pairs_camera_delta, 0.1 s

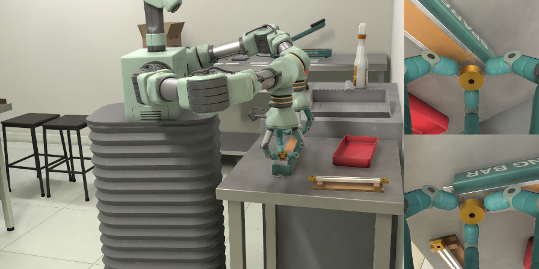R 227 65 1396, 5 96 26, 88 -17 45, 33, tips 0 -25 133, 21 12 132, -21 12 132. L 306 2 1615, 6 96 26, -84 -10 54, 34, tips 0 25 133, 22 -12 132, -22 -12 133. Base. Camera 483, -5 -96 -26

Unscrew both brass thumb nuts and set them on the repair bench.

R: position x=+0 y=-1 z=+0 rotation rx=+0.0 ry=-1.0 rz=-0.2 grip=-5 thumb thumb_x=+0 thumb_y=+5 thumb_z=+0 index index_x=-3 index_y=-1 index_z=+0 middle middle_x=+3 middle_y=-2 middle_z=+0 | L: position x=+0 y=-1 z=+0 rotation rx=+0.0 ry=-0.9 rz=-0.2 grip=-5 thumb thumb_x=+0 thumb_y=-5 thumb_z=+0 index index_x=-3 index_y=+2 index_z=+0 middle middle_x=+4 middle_y=+2 middle_z=+0 | base forward=+0 left=+0 turn_left=+0.0
